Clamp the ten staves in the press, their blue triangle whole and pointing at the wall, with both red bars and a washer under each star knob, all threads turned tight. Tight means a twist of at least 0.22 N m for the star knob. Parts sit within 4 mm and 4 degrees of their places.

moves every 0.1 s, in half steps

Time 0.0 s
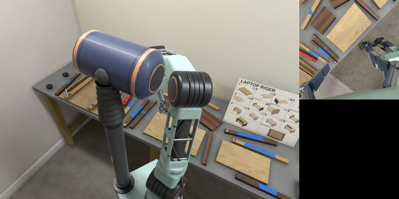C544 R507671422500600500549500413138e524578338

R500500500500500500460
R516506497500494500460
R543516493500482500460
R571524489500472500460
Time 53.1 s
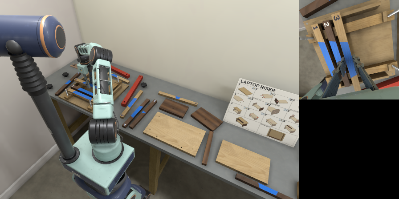C544 R395721522500600500550500587025e442624453

R502518500
R500510500
R500504500
hold
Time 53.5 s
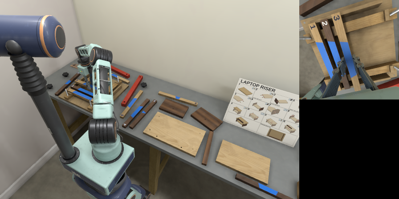C544 R396724522500600500550500587025e442625453

hold
R494508498
R490516497
R492520497
R496516500
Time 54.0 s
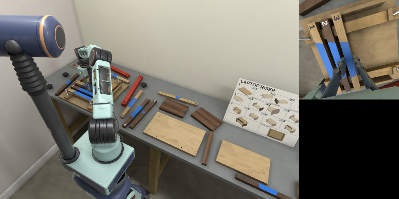C544 R394727522500600500550500587025e441626454

R498516500
R498516498
R494510494
R493502487
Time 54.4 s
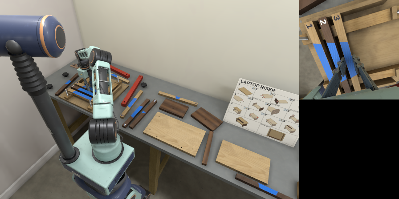C544 R394730521500600500550500587025e441627454

R489502483
R491502483
R495502490
R498502496
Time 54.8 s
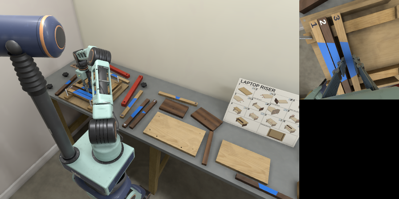C544 R392730518500600500550500587025e440625453

hold
hold
R500502500500500500510
R500502500500500500505
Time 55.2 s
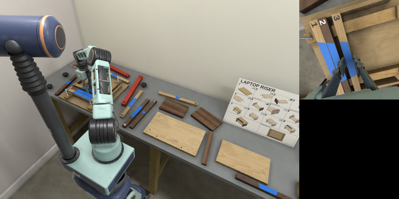C544 R392730518500600500550500587027e440625453

hold
hold
hold
hold
R504472496500504500500
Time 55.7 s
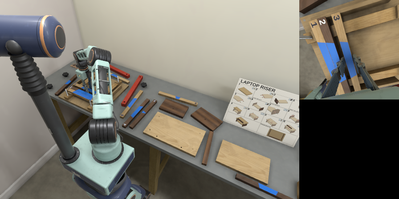C544 R392730518500600500550500587030e440625453

R515448491500508500504
R546448477502524500500
R577472461500540500500
R594490455500546500500
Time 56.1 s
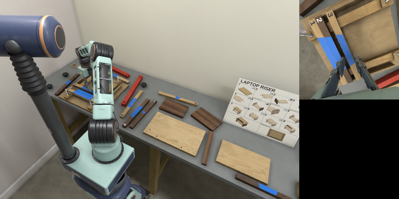C544 R399721514500600501560500580034e447614447

R598500451498550500500
R594506451498550500500
R598508451498550500500
R598506451498550500500
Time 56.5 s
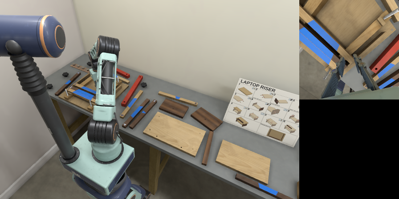C544 R423722503500600500588500548034e456602438

R594504451498550500500
R596506451500550498500e533468460
R596506451500550498500
R596506451498550500500
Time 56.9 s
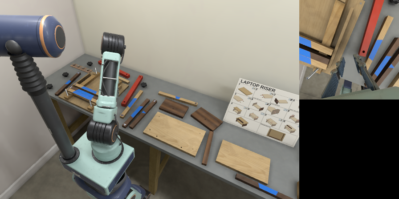C544 R441723493500600501599500516034e463595429

R594506453498548500500
R598508451498550500500
R596506451500550500500
R594506451500550498500
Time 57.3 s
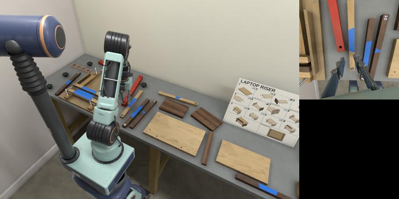C544 R465724482499600501596501474034e469590421

R590508452498548498500
R567518465498536500500
R544526477498522500500
R521522489500510498500
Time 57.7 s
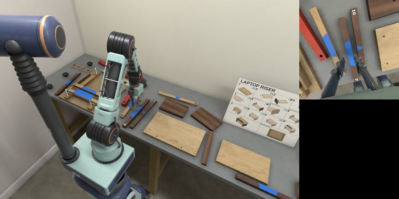C544 R480728474499600500585500448034e473590419

hold
R500502500
hold
hold
